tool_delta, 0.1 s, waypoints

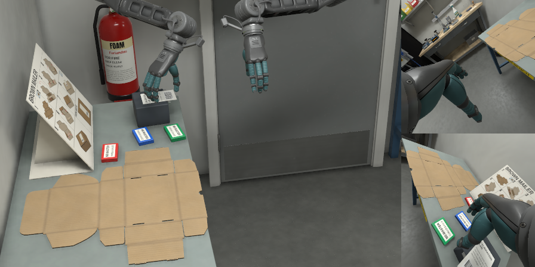R -162 936 1850, 0 100 0, -71 0 -70, 75, tips 15 2 124, 21 92 125, 4 92 125, -12 93 122. L 112 886 1809, 0 100 0, -13 0 99, 96, tips 15 12 123, 21 -106 124, 4 -106 125, -13 -107 122. Base. Camera 1897, -3 51 86, 100 5 0

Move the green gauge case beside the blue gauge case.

R538505557499499550499t500500500i500500500m500500500r500500500 L500500500
